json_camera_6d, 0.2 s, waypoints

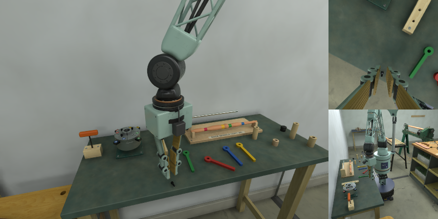R 19 206 548, 3 91 40, 85 -24 48, 19. Base. Camera 1325, -4 -92 -40
{"arm": {"position": [0.019, 0.206, 0.548], "rotation": [-0.533, -0.324, 0.781, 0.845, -0.241, 0.477], "gripper": 0.019}, "base": [0.000, 0.000, 0.000]}

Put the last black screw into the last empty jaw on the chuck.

{"arm": {"position": [0.021, 0.207, 0.547], "rotation": [-0.522, -0.322, 0.790, 0.852, -0.244, 0.463], "gripper": 0.019}, "base": [0.000, 0.000, 0.000]}
